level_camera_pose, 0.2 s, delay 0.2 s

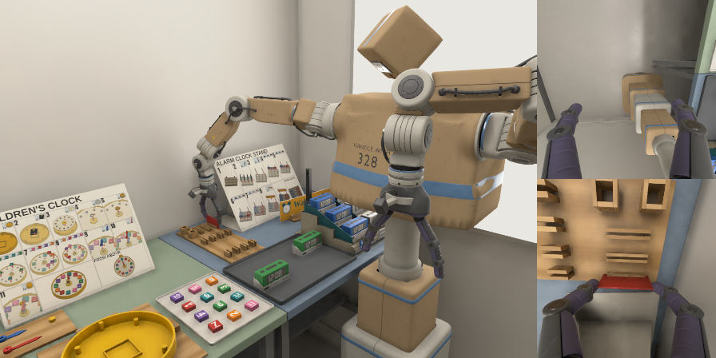R -246 588 1464, 5 100 5, -69 0 72, 75, tips 0 -48 146, 0 44 147. L 238 363 673, 0 100 0, -69 0 72, 126, tips 0 75 146, 0 -74 147. Base. Camera 636, -1 29 96, 100 3 0
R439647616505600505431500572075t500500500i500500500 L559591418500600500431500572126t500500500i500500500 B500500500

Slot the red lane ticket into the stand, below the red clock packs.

R438642616505600505431500572061t500508500i500488499
